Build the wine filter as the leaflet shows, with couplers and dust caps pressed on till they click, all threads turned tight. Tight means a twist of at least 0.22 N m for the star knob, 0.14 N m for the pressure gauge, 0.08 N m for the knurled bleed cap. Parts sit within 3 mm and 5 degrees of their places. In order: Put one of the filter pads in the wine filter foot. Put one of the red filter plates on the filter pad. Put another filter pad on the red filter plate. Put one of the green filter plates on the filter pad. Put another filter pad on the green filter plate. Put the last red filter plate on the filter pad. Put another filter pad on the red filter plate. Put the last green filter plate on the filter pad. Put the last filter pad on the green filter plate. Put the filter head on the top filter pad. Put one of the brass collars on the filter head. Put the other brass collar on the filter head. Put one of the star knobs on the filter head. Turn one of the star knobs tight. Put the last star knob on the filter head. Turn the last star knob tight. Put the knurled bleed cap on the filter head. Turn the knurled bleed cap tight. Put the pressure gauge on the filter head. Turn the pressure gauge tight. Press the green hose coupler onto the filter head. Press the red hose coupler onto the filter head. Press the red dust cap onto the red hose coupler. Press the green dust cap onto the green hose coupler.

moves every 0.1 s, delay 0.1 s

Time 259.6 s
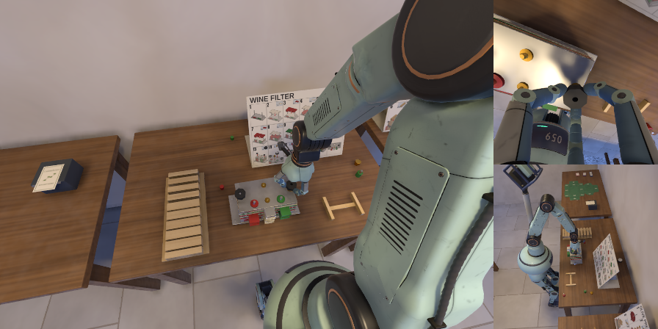C556 R539655331500600500600500492030t500476645i520511646m480512646e546516289 E490556

R500501500500553500500t500510496i486494494m513492494
R500501500500553500500t500504499i495498499m505497499
R500501500500545500500t500499500i501500500m499500500
R499501500500507500500t500497500i503501500m498501500
R499501500500464500500t500497500i503502500m498501500
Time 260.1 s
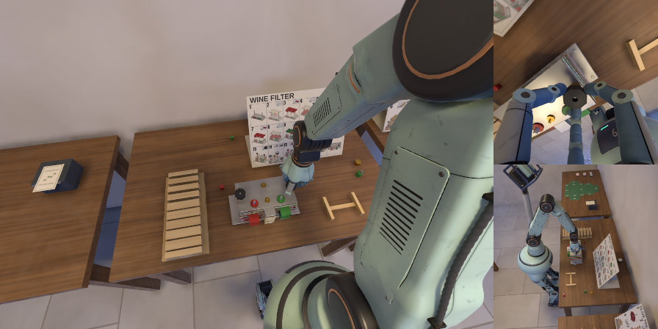C556 R539654331500600500550500413032t500476646i520511646m479513647e546516289 E490556

R500501500500446500500
R500500500500442500500t500500499
R500500500500441500500t500501500
R500500500500441500500t500500501i502501500m498501500
R500500500500443500500t500498501
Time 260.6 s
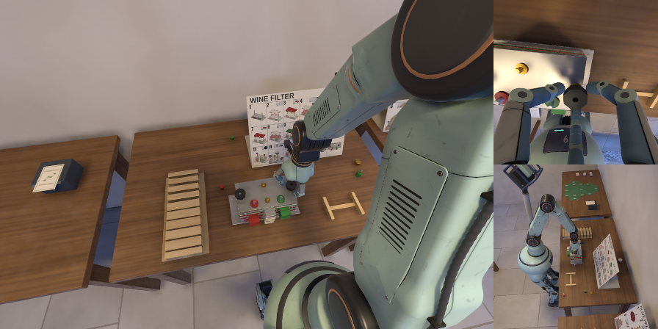C556 R539655331499600500599501487038t500473645i523513646m477514647e546516290 E490556

R500500500500442500500i502501500
R500500500500441500500i501501500
R500500500500442500500t500499500
R500500500500441500500
R500500500500441500500
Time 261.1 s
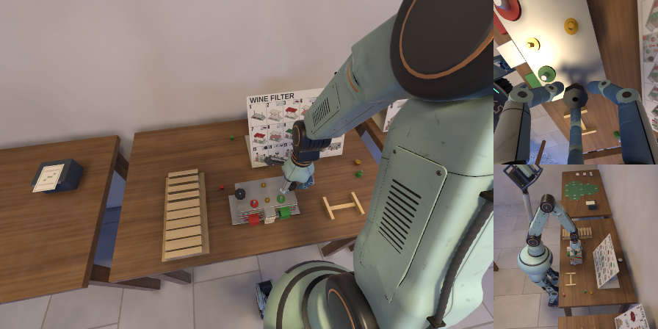C556 R539655331500600499557501582042t500471646i525514646m475515647e546516290 E490556

R500500500501442500500
R500500500501442500500
R500500500500442499500
R500500500500442499500
R500500500500442500500
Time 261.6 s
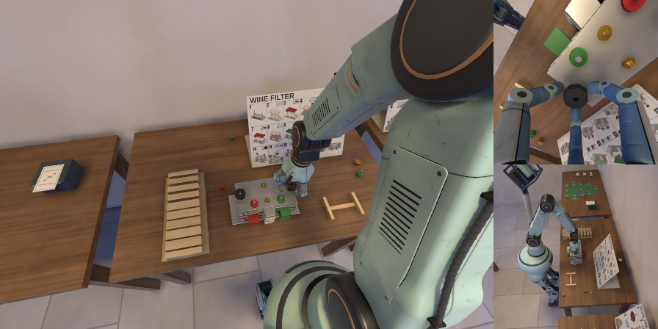C556 R539655331500600500451500587042t500471646i525514646m475515647e545516290 E490556

R500500499500442500500
R500500499500441499500
R500500500500442499500
R500500500500442500500
R500500500500442500500t500504500i496498500m504497500
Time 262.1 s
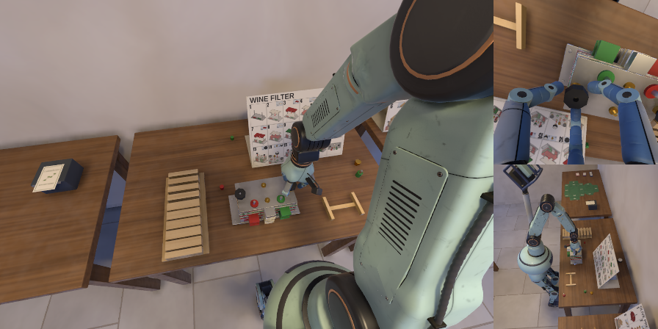C556 R539655331501600500400501495042t500471646i525514646m475515647e545516289 E490556

R500500500500441500500
R500500500500445500500m504497500
R500500500500467500500t500504500i496498500m504498500
R500500500501488500500t500502499i497498499m505498498
Rt500506498i491494496m512495495
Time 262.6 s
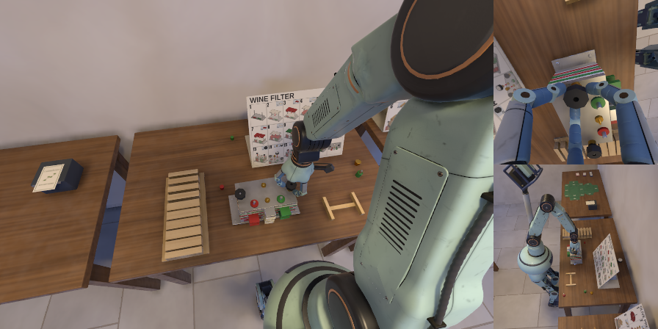C556 R539655331500600500446500416034t500475646i522513646m477512647e546516289 E490556

Rt500509496i487492494m515493493
R501500500500504500500
R501500500500525500500
R501500500499547500500i488492494m515493493
R501499500499556500500t500509496i485491493m516491492
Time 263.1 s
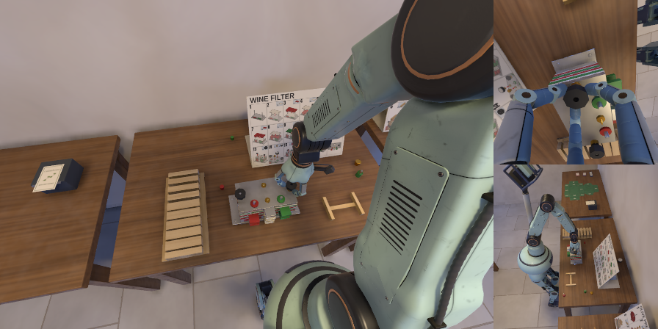C556 R539655331500600501434500425031t500477645i521512646m479511646e546516289 E490556

R500499500500559500500t500511496i483491492m518490491
R500500500500559500500t500512495i482490491
R501500499500559500500i482491491
R501499499500559500500
R500499500500559501500
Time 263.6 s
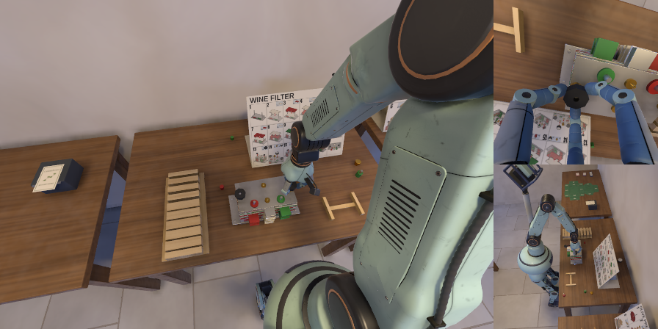C556 R539655331501600500403501524030t500477645i521512646m479511646e545516290 E490556

R500500500500559501500
R500500500500559500500
R500499500500559500500
R500499500500559500500
R500500500500559501500
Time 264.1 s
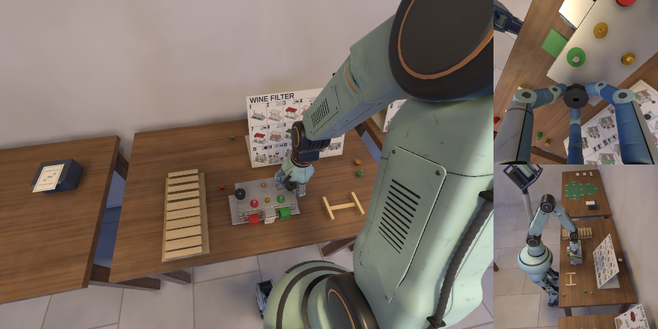C556 R539655331500600499479501598030t500477645i521512646m479511646e545516290 E490556

R500500500500560501500
R500499501500559500500
R499499501500559500500
R500500501500558500500
R500500501500558500500
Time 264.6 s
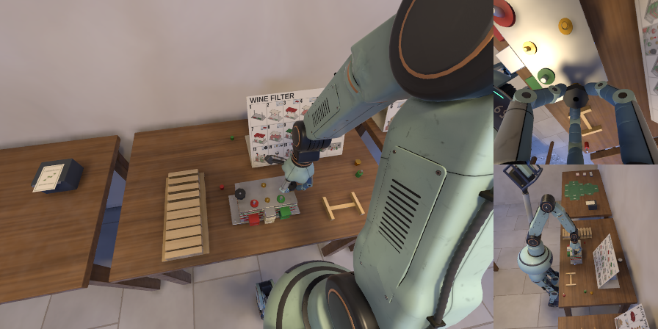C556 R539655331500600499579501561030t500477645i521512646m479511646e546516290 E490556

R500499501500558500500
R500499501501558500500
R500500501501560500500
R500500501500559500500t500509497i486494494m513493494
R501499501500558500500t500503499i495498498m505497498
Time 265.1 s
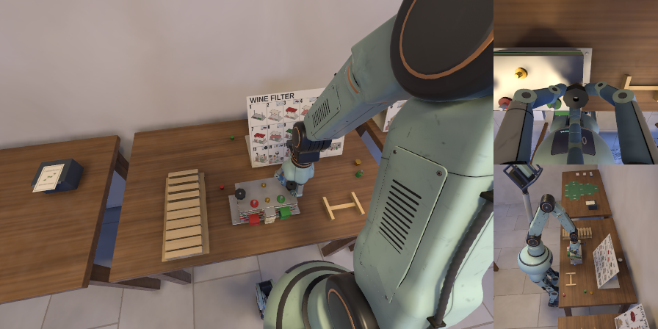C556 R539655331499600500590500456030t500477645i520512646m479510646e546516290 E490556

R501500501500550500500t500499500i501500500m499500500
R501500501500510500500t500497500i503501500m498502500
R501500501500466500500t500497500i503501500m498502500
R500500500500445500500
R500500499500442500500m499501500
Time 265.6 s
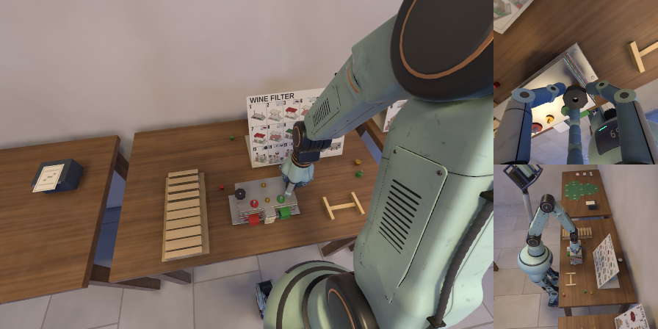C556 R539655331499600500567500425037t500474646i523513646m476512647e546516290 E490556

R500500500501442500500t500499500i502501500m499501500
R500500500501441500500t500499500m499501500
R500500500500442499500t500498501m499501500
R500500500500441499500m499501500
R500500500500442500500i501501501
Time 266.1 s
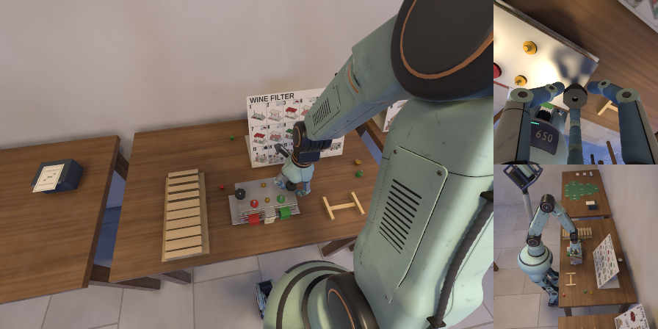C556 R539655331500600500596500526041t500472646i525514646m475514647e546516290 E490556

R500500500500441500500t500499500m500501500
R500500500500441500500
R500500500500441500500
R500500500500443499500
R500500500500443499500
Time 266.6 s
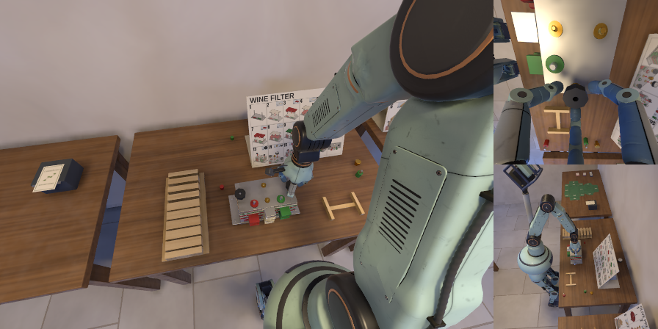C556 R539655331499600500519501598044t500470647i526515647m474515647e546516290 E490556

R500500500500442500500
R500500500500442500500
R500500500500442499500
R500500500500441499500
R500500500500442500500
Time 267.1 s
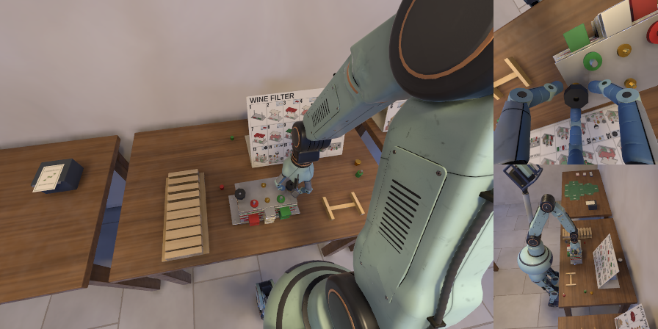C556 R539655331500600500421500561044t500470647i526515647m474515647e545516290 E490556

R500500500500442500500
R500500500500441500500
R500500500500442499500t500505500i495497500m505498500
R500500500500442499500
R500500500500446500500t500505500i495497500m505497500
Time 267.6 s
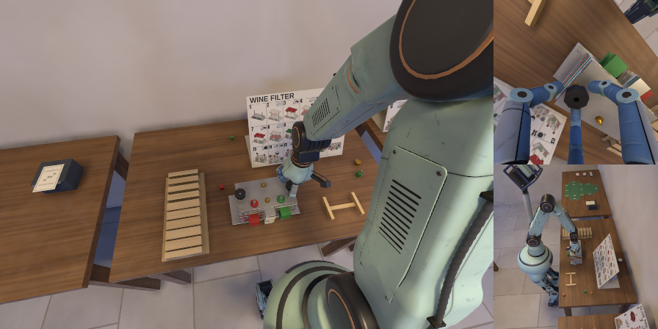C556 R539655331500600500410500457042t500471647i525515647m475514647e545516290 E490556

R500500500500466500500t500501499i498499499m501499499
R500500500500488500500t500504498i493496497m506496497
Rt500510496i487492494m514493494
Rt500512495i484491492m516492492
R500499500500504500500t500509497i488493495m513494495
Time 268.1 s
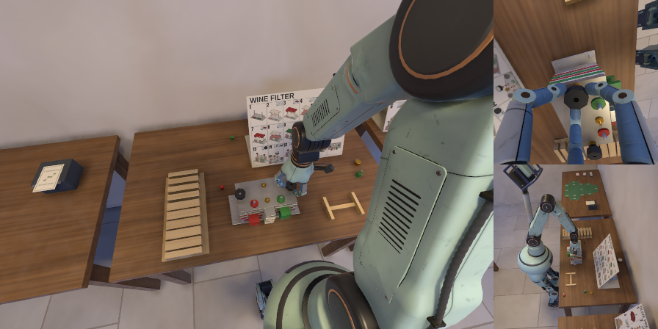C556 R539655331500600500443500418032t500476646i521512646m479511646e545516290 E490556

R500499500500524500500
R500499500500546500500
R500500500500556500500i487494494
R500500500500559500500t500509496i486494493m512492494
R500499500500558500500t500511496i484493493m514491493
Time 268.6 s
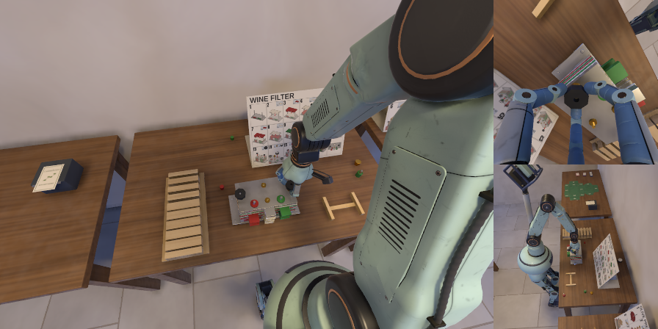C556 R539655331500600500407500462031t500476646i521511646m480512646e545516290 E490556

R500500500500559500500t500512495i482493492m515490492
R500500500500558500500t500513494i481492491m516489491
R500499500500559501500
R500499501500559501500
R500499501500558500500
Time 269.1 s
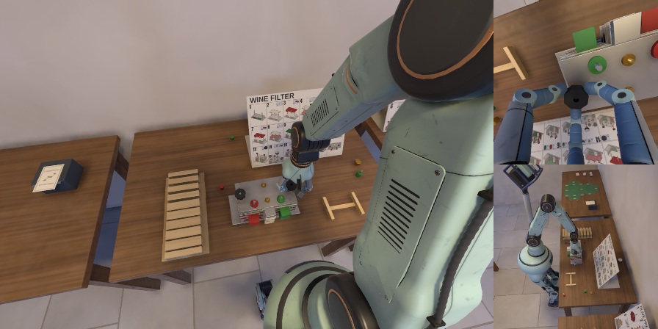C556 R539655331500600499425501566030t500477646i521511646m480512646e545516290 E490556

R500499501500558500500
R500499501500558500500
R500499501500557500500
R500499501500557500500
R501499501501558500500i481494491
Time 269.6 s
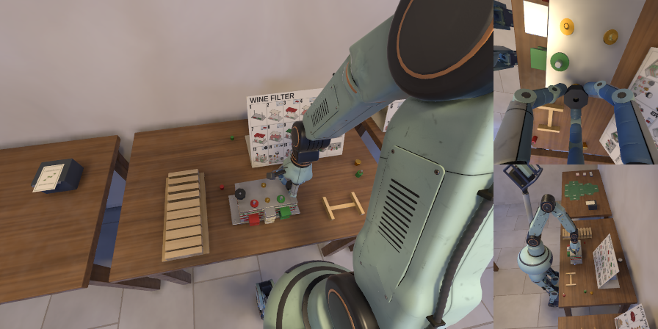C556 R539655331500600499525501597030t500476646i521510646m480512646e545516290 E490556

R501499500501559500500
R501499500500559501500
R501500500500559501500
R501500500500557500500
R500499500500558500500
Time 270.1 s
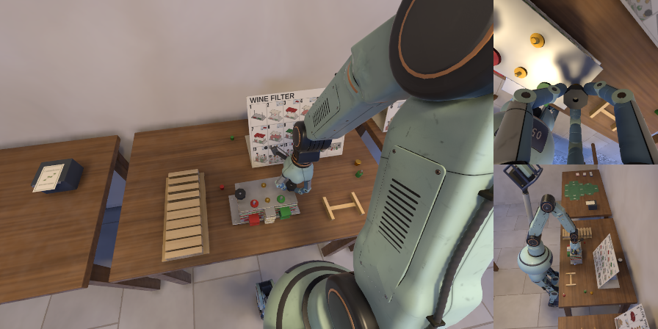C556 R539655331499600499598501521030t500476646i520510646m480511646e546516290 E490556

R500499500500558500500
R501499500500558500500t500510496i486495494m513492494
R501499500500557500500t500503499i495498498m505497498
R500499500500550500500t500499500i501500500m499500500
R500500500500509500500t500497500i503501500m498501500
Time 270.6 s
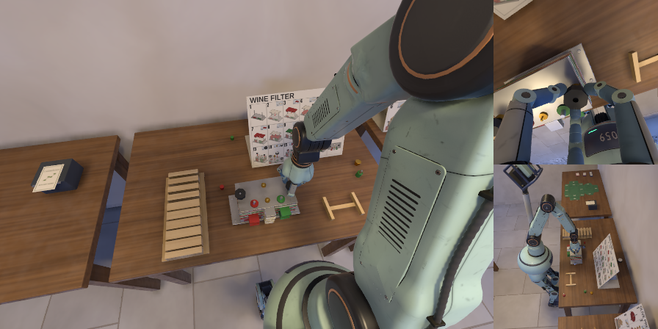C556 R539655331499600500563500422031t500476646i520511646m479511646e546516290 E490556

R500500500500465500500t500496500i503502500m497501500
R500500500500446500500
R500500500500443500500t500499500
R500500500500442500500i501501500
R500500500500442500500i501502500m499501500
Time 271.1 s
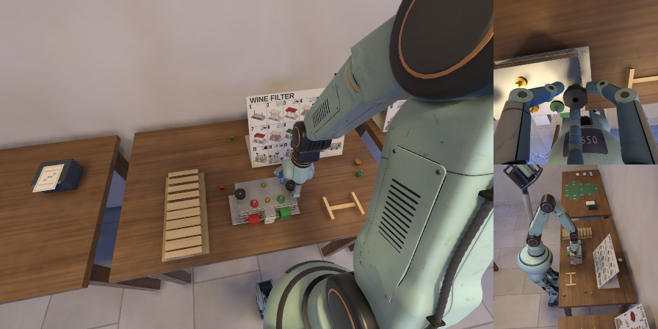C556 R539655331499600500593501462039t500472646i524513646m476513646e546516290 E490556

R500500500500442500500t500499500i501502500m499502500
R500500500501441500500
R500500500501441500500i501501500
R500500500500442499500
R500500500500443499500
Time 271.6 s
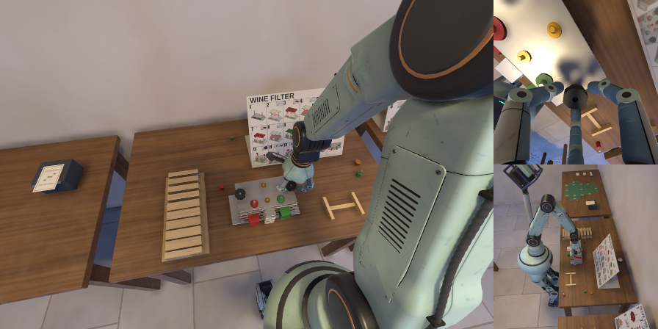C556 R539655331499600500575501567042t500471646i525515646m475515646e546516290 E490556

R500500500500442500500
R500500500500442500500
R500500500500441500500
R500500500500442499500
R500500500500441499500
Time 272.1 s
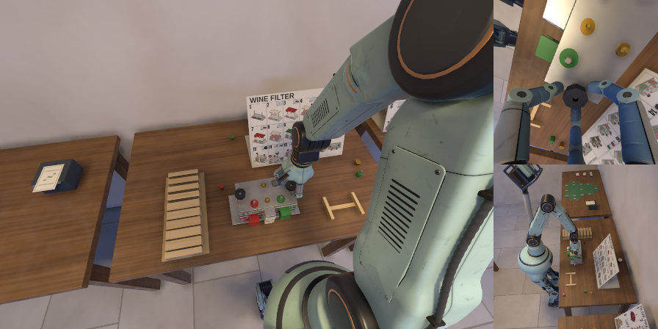C556 R539655331500600500475500597043t500471646i526515646m475515646e545516290 E490556

R500500500500441500500
R500500500500441500500
R500500500500442499500
R500500500500443499500
R500500500500441500500
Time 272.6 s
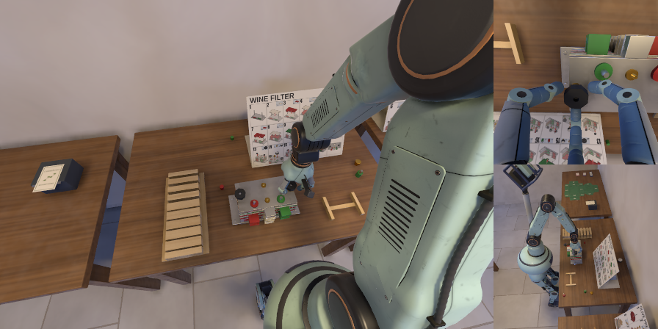C556 R539655331500600500402501521043t500471646i526515646m475515646e545516290 E490556

R500500500500441500500t500503500i496498500m504498500
R500500500500442500500
R500500500500446500500t500503501i496498500m504498500
R500500500500466500500t500503501i496498500m504498500
R500500500500488500500t500504500i499499500m499500500
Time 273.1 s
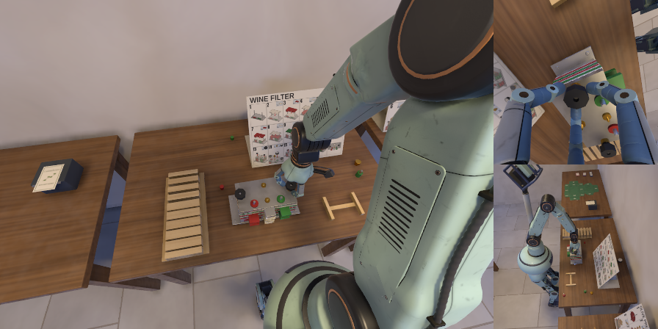C556 R539655331500600500436500423036t500474646i522513646m478513646e545516290 E490556

Rt500501499i498498499m503498499
R501500500t500506497i491494496m510494496
R501500500501504500500t500511495i484490492m517490492
R500500500500525500500t500513494i482488490m519489490
R500499500500547500500t500512495i483489491
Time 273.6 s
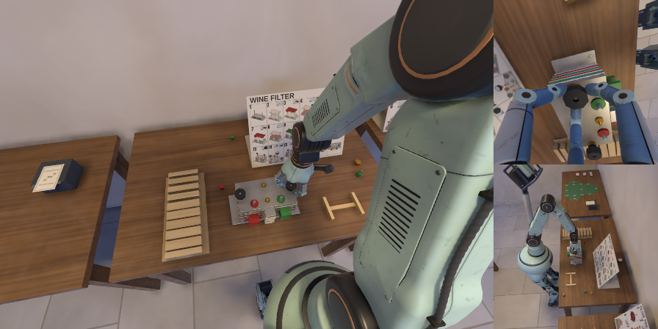C556 R539655331500600500443500418031t500477646i520513646m479512646e546516290 E490556

R501499500500556500500t500510496i486492493m515491493
R501499500500558500500t500511495i484491492m516489491
R501499500500558500500t500512495i483490491m517489491
R501499500500559500500
R500499500500559501500
